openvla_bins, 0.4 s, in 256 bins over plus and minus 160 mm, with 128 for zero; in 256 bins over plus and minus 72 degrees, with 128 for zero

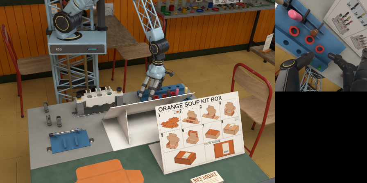R 105 -9 1676, -3 83 56, -53 46 -71, 42, tips 0 -34 175, 30 125 157, 0 32 178, -30 125 157. Base. Camera 1786, 3 -83 -55

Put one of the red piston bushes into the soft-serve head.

132 136 136 128 130 130 70 128 128 128 128 128 128 128 128 128 128 128 128 128 128 128
